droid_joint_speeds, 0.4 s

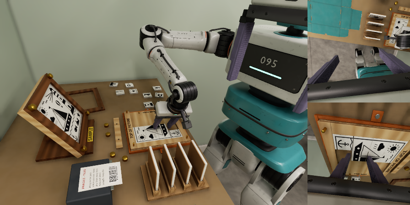R joints 94 31 -112 118 86 -99 15, 344 -227 895, -6 -47 -88, 95 -30 10, 53. L joints 144 27 -104 95 138 -99 65, 358 105 1237, 0 0 -100, 0 -100 0, 128. Torso joints 385. Base. Camera 708 259 1391, -46 -71 -53, -85 52 5

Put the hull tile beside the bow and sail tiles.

[0.00, 0.00, 0.00, -0.04, -0.01, 0.00, -0.05, 0.59, 0.00, 0.00, 0.00, 0.00, 0.00, 0.00, 0.00, 0.00, 0.000, 0.000, 0.000, 0.000]
